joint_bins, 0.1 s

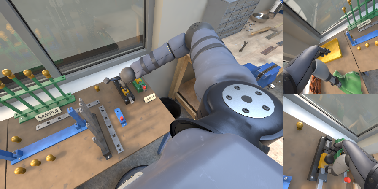R joints 81 53 -118 102 -148 58 -75, 546 -311 97, 0 1 -100, 90 -44 0, 42, tips 15 18 124, 24 75 126, 6 75 125, -10 40 66, -21 39 59. L joints -14 56 49 123 69 -95 6, 380 479 345, 0 0 -100, -100 0 0, 96, tips 15 12 123, 21 -106 124, 4 -106 125, -13 -107 122, -28 -104 102. Torso joints 807. Base. Head -42 54. Camera 104 -49 709, 43 -39 -81, -68 -74 0

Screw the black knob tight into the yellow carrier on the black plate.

128 128 128 128 128 128 128 93 128 132 128 128 123 128 128 124 128 128 128 128 128 128 128 128 128 128 128 128 128 128 255 128 128 128 128 128 128 128 128 128 128 128 128 128 128 128 128 128 128 128 128 128
